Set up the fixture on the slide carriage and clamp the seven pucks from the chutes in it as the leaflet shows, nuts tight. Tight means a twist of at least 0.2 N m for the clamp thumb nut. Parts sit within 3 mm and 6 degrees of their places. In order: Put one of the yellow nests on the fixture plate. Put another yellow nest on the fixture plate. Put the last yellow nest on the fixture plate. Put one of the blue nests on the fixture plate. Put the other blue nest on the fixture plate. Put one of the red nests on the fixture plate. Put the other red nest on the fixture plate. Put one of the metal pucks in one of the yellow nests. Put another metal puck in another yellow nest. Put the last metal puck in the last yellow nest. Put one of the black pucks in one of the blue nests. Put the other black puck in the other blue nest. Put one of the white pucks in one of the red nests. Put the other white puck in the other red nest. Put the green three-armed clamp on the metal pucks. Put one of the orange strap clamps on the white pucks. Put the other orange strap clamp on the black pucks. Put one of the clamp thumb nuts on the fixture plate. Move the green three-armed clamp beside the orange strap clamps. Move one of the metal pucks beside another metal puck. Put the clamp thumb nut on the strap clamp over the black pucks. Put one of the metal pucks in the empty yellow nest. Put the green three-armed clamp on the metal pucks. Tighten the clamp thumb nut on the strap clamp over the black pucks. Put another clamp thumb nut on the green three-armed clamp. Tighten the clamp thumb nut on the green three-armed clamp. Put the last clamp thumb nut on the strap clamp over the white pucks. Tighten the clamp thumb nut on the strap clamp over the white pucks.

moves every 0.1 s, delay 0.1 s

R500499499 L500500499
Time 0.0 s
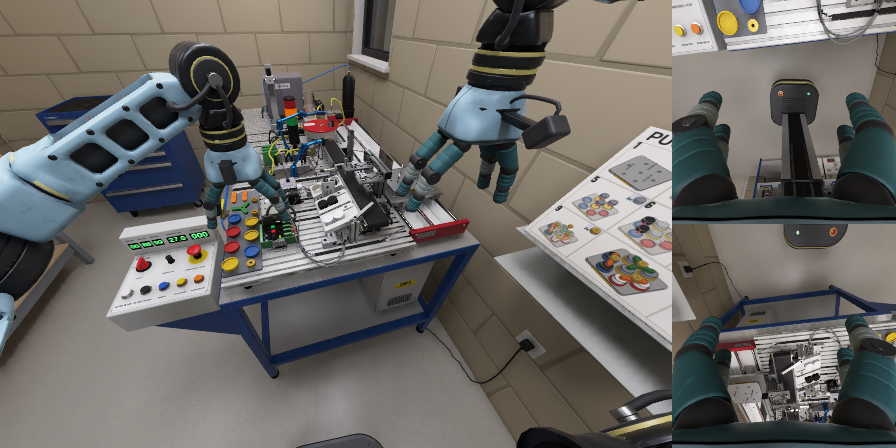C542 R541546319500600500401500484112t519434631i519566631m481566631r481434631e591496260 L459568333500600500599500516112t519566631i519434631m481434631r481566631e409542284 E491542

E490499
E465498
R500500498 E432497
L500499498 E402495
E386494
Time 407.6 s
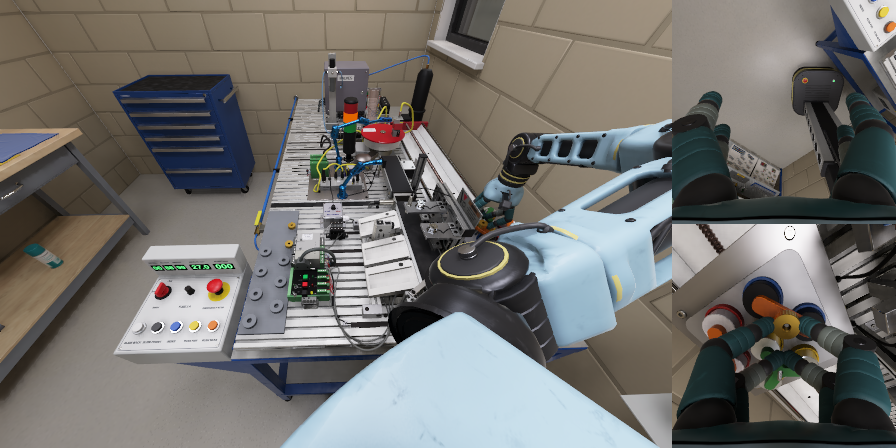C546 R609616367500600500424500565018t518485630i519520630m481505627r481494627e597528299 L389566234500600500570500572112t519566631i519434631m481434631r481566631e394541163 E454546

R503498492500547499500t500515494i500476490m500486492r500514492
R501498495500527500500t500505499i500492498m500495498r500505498
R500498498500509500500t500499500i500501500m500501500r500499500
R500499501500490500500t500497500i500503500m500503500r500497500
R499499505500473500500t500496499i500505500m500505500r500495500
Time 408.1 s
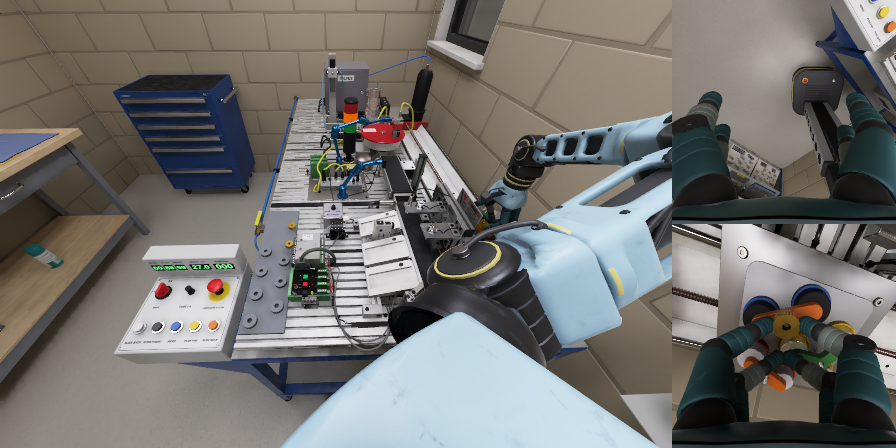C546 R611615366500600500465500594022t518483631i519521631m481506628r481493627e596526299 L389567234500600500570500572112t519566631i519434631m481434631r481566631e394541163 E454546

R497499507500454500500t500494500i500506500m500511502r500490502
R494499508500440500500i500503500m500513503r500488503e505513500
R492499507500430500500t500497501i500498500m500511503r500490503e506514499
R491499505500427501500m500507502r500493502e506514498
R490499503500425501500m500504501e505511497
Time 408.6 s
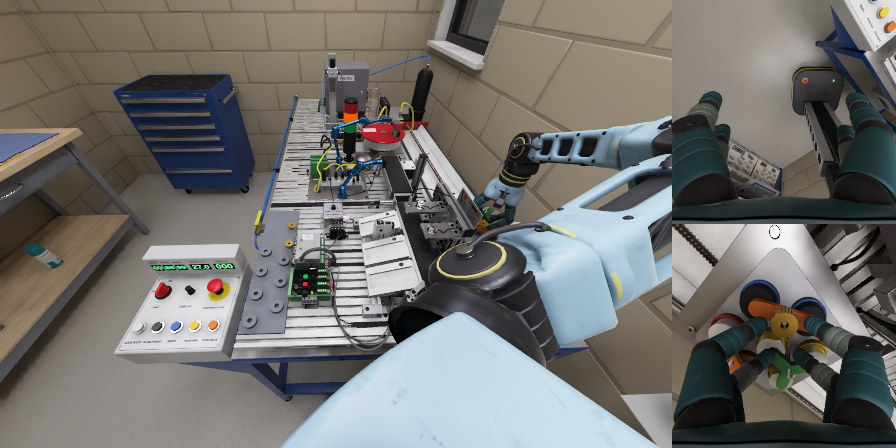C546 R609615369500600499410500544032t518477631i519525631m481519630r481480630e598530299 L389567234500600500569500572112t519566631i519434631m481434631r481566631e394541163 E454546

R489500500500425500500e505510496
R488500498500425500500m500502500
R489499495500425500500r500499500
R491499493500425500500
R492499491500425500500e505505489
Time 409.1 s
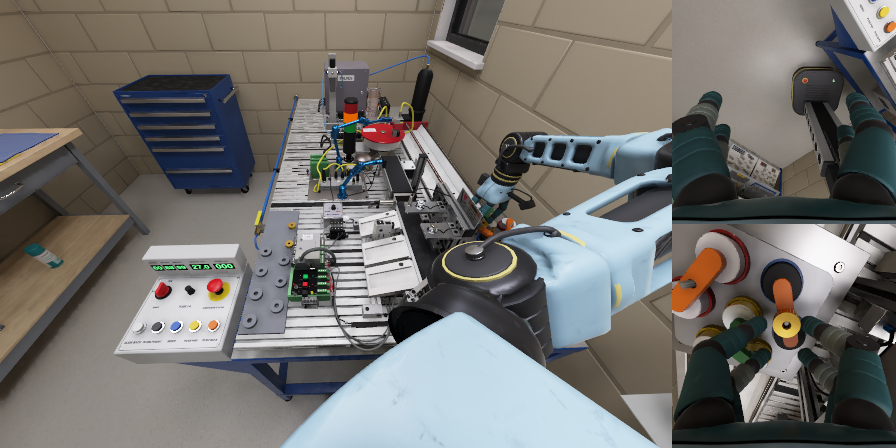C546 R604615369500600499420500441030t518477631i519523631m481523631r481478631e600533297 L389567234500600500569500572112t519566631i519434631m481434631r481566631e394541163 E454546

R493499490500425501500e506508487
R496499489500425501500e506508486
R499499488500425501500e506508485
R501500487500425500500
R504499488500425500500
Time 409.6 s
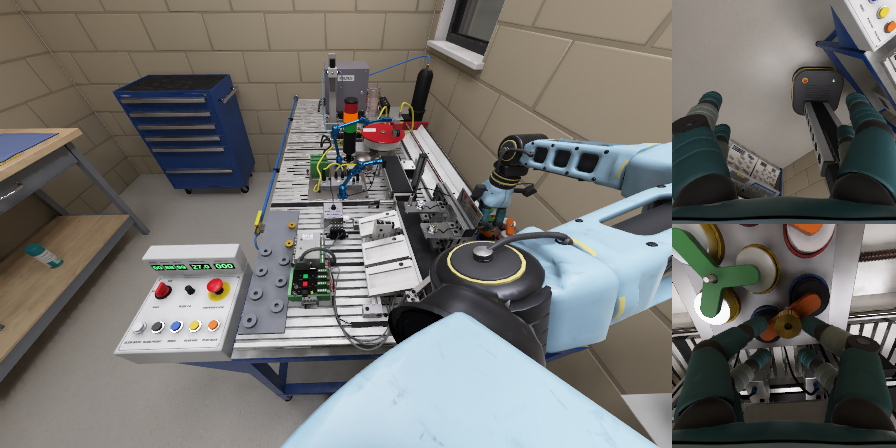C546 R602615365500600500516500401031t518477631i519524631m481523631r481477631e602536292 L389566234500600500570500572112t519566631i519434631m481434631r481566631e394541163 E454546

R505500489500425500500
R507499490500425500500e504508489
R509499492500424500500e504510490
R510499494500424500500e504512493
R512499497499425500500
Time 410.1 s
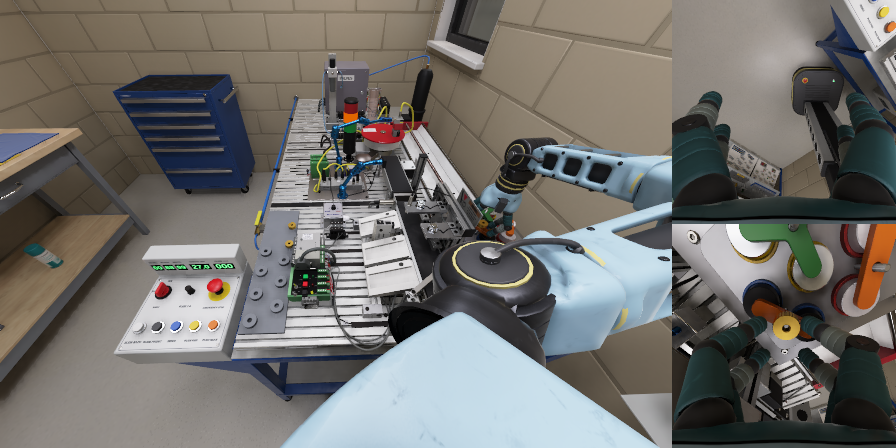C546 R605615361500600500595500470030t518477631i519523631m481523631r481477631e604539287 L389566234500600500569500572112t519566631i519434631m481434631r481566631e394541163 E454546

R512500499499425500500
R511500502500425500500
R510500504500425501500e501509503
R509499506500427501500t500505500i500496500m500496500r500504500e501511505
R506499505500441500500e501510504
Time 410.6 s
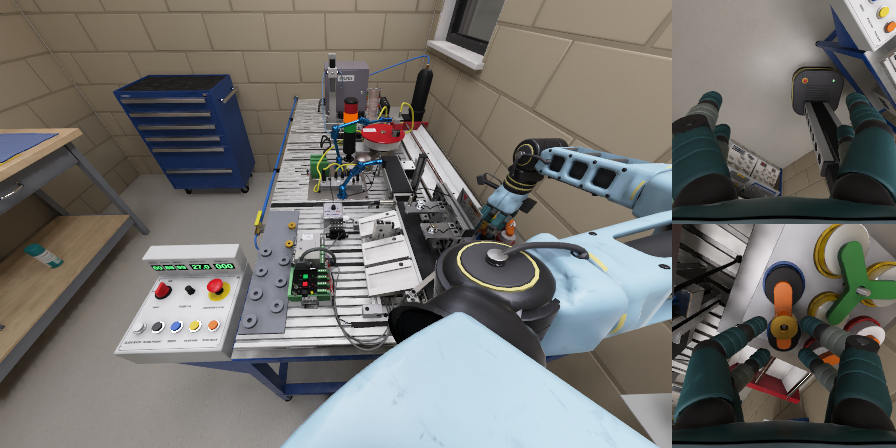C546 R609615362500600500570500571030t518477631i519523631m481523631r481477631e605543288 L389567234500600500570500572112t519566631i519434631m481434631r481566631e394541163 E454546

R504500504500457500500t500505500i500496500m500496500r500504500
R502500502500476499500t500501499i500496500m500496500r500504500
Ri500495500m500496500r500504500
Ri500501500m500496500r500504500
R500499499t500509497i500489496m500490496r500510496
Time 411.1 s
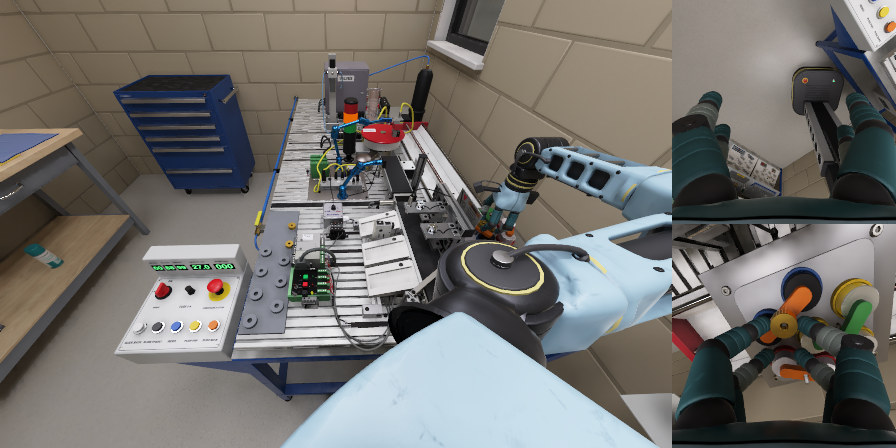C546 R611616363500600500528500596022t518481631i519519631m481517631r481483631e605545289 L389567234500600500570500572112t519566631i519434631m481434631r481566631e394541163 E454546

Rt500517494i500478490m500480491r500520491
Rt500522491i500469484m500474485r500526485
R500499498500506500500t500520491m500480488r500519488
R499499497500517500500t500521491i500469484m500483490r500517490
R498499494500533500500
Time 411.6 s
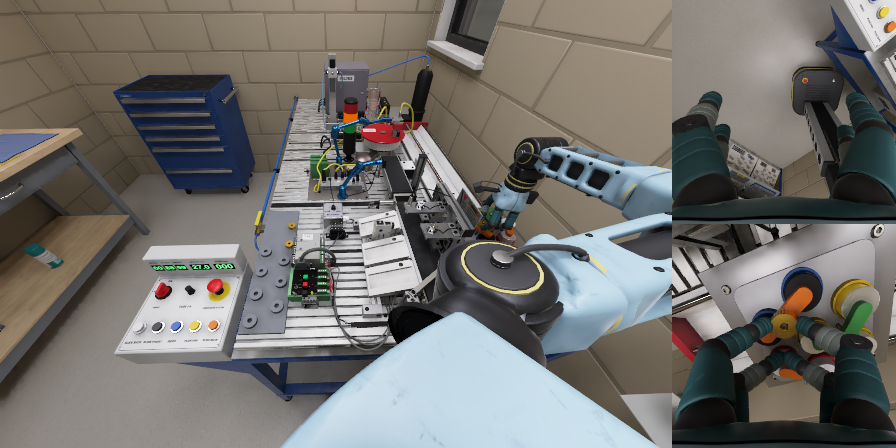C546 R610616363500600499532500595018t518483630i519517630m481505626r481495626e605544289 L389567234500600500569500572112t519566631i519434631m481434631r481566631e394541163 E454546

R496499492501551500500
R494499492501565500500e500494493
R492499492501572500500e500494494
R490498494500575500500e499493496
R490498496500575500500e498490500
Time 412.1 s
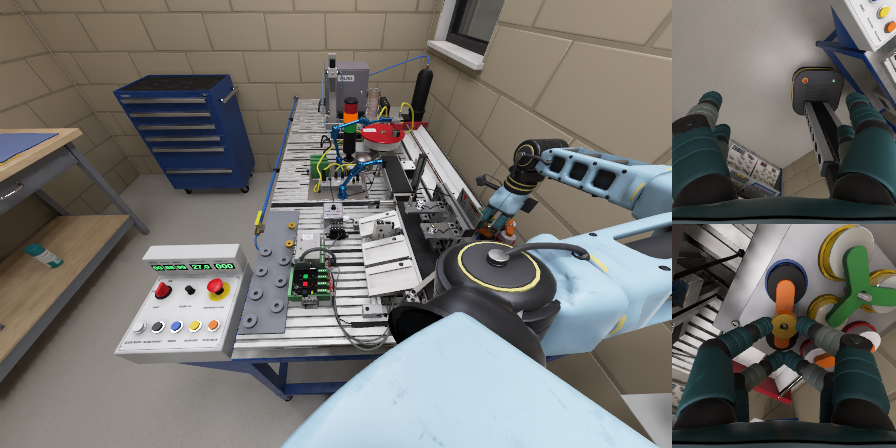C546 R608615360501600500590500543018t518484630i519517631m481505626r481495626e605541287 L389567234500600500569500572112t519566631i519434631m481434631r481566631e394541163 E454546

R489499499500575500500e498492502
R489499501501575500500
R490499503501576500500
R491499505501576500500
R493498507500576500500e496492510
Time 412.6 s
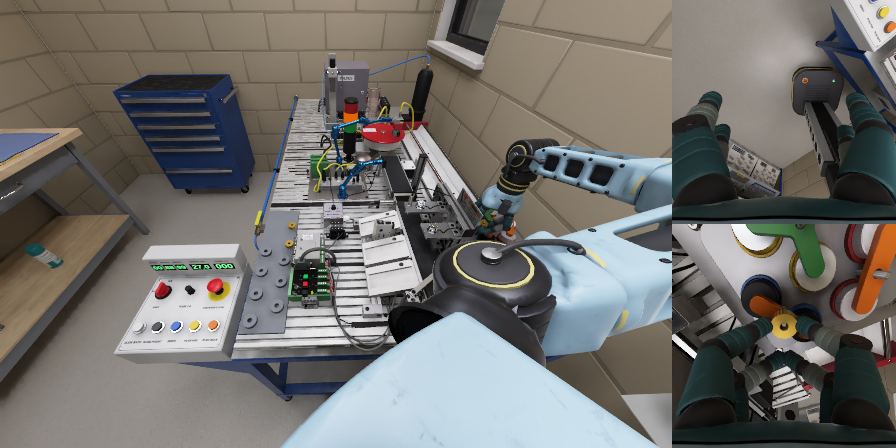C546 R603615361500600500579500439018t518483630i519517631m481505626r481495626e603537289 L389566234500600500570500572112t519566631i519434631m481434631r481566631e394541163 E454546

R495498508500575500500e496494511
R497499509500575500500e496495511
R499498509501575500500e496495512
R502498509501576499500e496496512
R504499508500576499500
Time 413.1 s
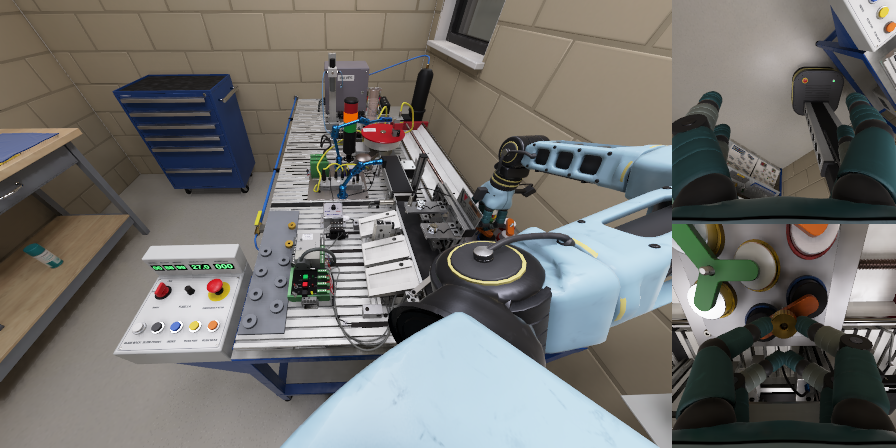C546 R602615365500600499482499402018t518483630i519517631m481505626r481495626e601535293 L389566233500600500570500572112t519566631i519434631m481434631r481566631e394541163 E454546

R506498507500576500500
R508498505500575500500
R509498503500575500500e495493509
R510498501500575499500e495493507
R510498499500575499500e495493506
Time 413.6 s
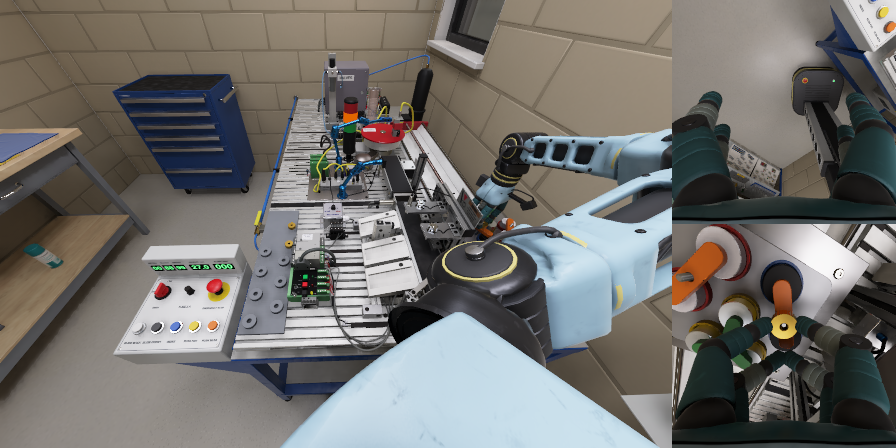C546 R605616368500600499404499472018t518483630i519517631m481505626r481495626e599532298 L389566233500600500570500572112t519566631i519434631m481434631r481566631e394541163 E454546

R510498497500575499500e495491504
R510498494500576500500e495490503
R509498492500576500500e495488502
R507498491500568500500e494487501
R504498492500555499500e495489501
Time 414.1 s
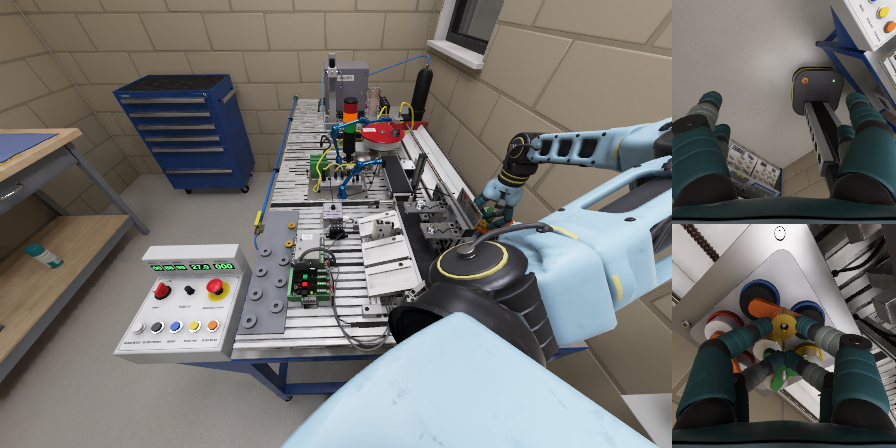C546 R609616367500600499431500573018t518483630i519517631m481505626r481495626e597528299 L389566233500600500570500572112t519566631i519434631m481434631r481566631e394541163 E454546

R502498494500537499500t500510497i500483494m500491496r500509496
R501498496500518500500t500499500i500499500m500501500r500500501
R500498499500499500500t500498500i500502500m500502500r500498500
R499499501500482500500t500496500i500504500m500504500r500496500
R498499503500464500500t500497500i500504500m500503500
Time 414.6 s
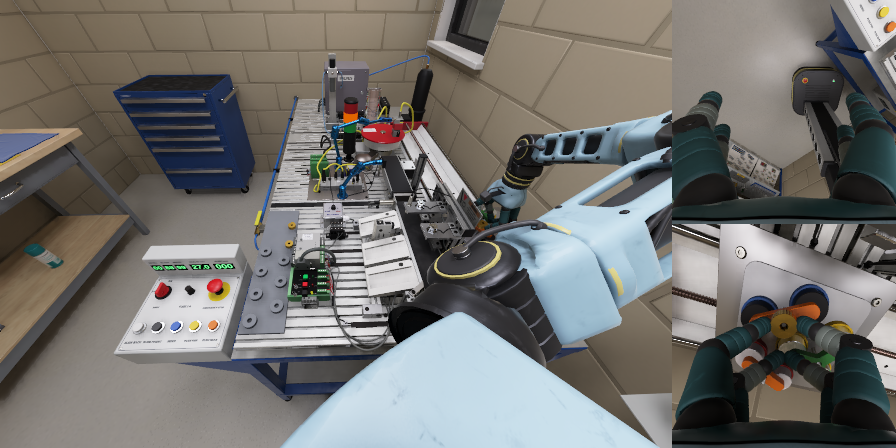C546 R610615366500600499462501593022t518481631i519519631m481508627r481493627e596526300 L389567234500600500569500572112t519566631i519434631m481434631r481566631e394541163 E454546

R495499505500447501500r500497500
R493499505500434501500m500508502r500492502e506513498
R491499505500428500500t500499500m500510503r500490503e507514497
R489499503500425500500m500510503r500490503
R488499500500425500500m500507502r500492502
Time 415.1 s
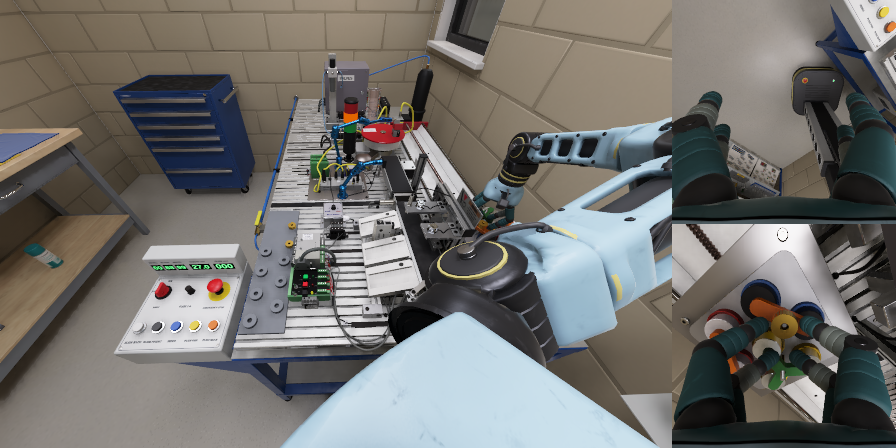C546 R608615368500600499406500534029t518478631i519522631m481516629r481484629e599531299 L389567234500600500570500572112t519566631i519434631m481434631r481566631e394541163 E454546

R488500498500425500500m500505502
R490499495500425500500r500497501e505508491
R491499493500425501500e506509489
R492499491500425501500e506508488
R494499489500425501500e506507487
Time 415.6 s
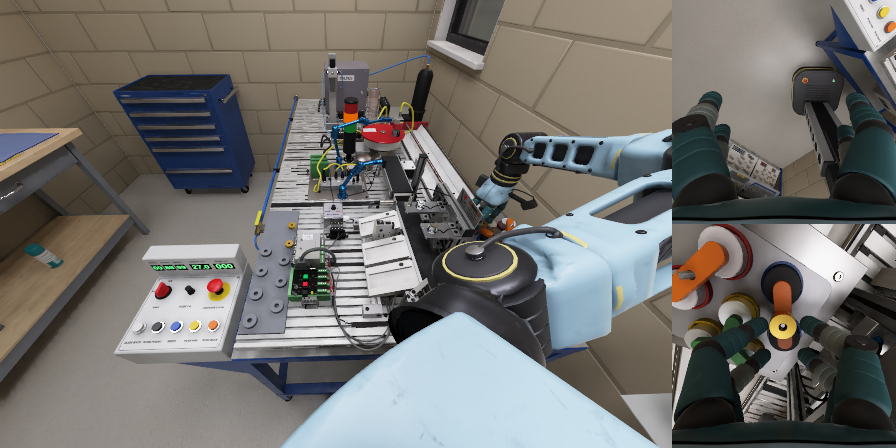C546 R603615367500600499427500432029t518478631i519523631m481523631r481478631e601534296 L389566234500600500569500572112t519566631i519434631m481434631r481566631e394541163 E454546

R496500488500425500500e505505487
R499500487500425500500e505506486
R501499487500425500500e505506486
R504499488500425501500e505508487
R506499489500425501500e504507488
